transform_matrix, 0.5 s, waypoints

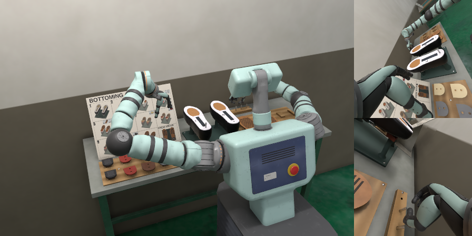R 685 -223 55, 0 0 -100, 45 89 0, 7, tips 15 26 90, 15 53 92, 5 36 62. L 436 285 249, 0 0 -100, -58 82 0, 81, tips 13 10 103, 18 -89 104, 3 -90 105. Base. Camera -710 601 913, 82 -27 -51, -33 -94 -4
right matrix: -0.891 0.454 0.002 0.685 0.454 0.891 0.001 -0.223 -0.001 0.002 -1.000 0.055; gripper: 0.007; thumb: 0.015 0.026 0.090; index: 0.015 0.053 0.092; middle: 0.005 0.036 0.062
left matrix: -0.816 -0.578 -0.001 0.436 -0.578 0.816 -0.002 0.285 0.002 -0.001 -1.000 0.249; gripper: 0.081; thumb: 0.013 0.010 0.103; index: 0.018 -0.089 0.104; middle: 0.003 -0.090 0.105
base: 0.000 0.000 0.000

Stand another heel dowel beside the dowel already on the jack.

right matrix: -0.895 0.446 0.004 0.685 0.446 0.895 -0.002 -0.221 -0.005 0.000 -1.000 0.024; index: 0.016 0.053 0.092
left matrix: -0.816 -0.578 -0.001 0.435 -0.578 0.816 -0.002 0.286 0.002 -0.001 -1.000 0.249
